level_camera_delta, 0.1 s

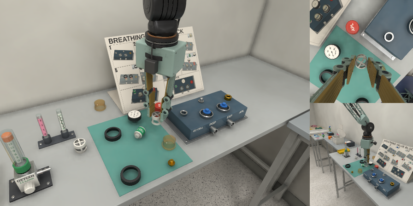R 25 424 555, 0 100 1, 87 0 -50, 35. Base. Camera 512, 2 57 82, 100 -4 0

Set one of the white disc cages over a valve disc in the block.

R528460509499501500495 B500500500
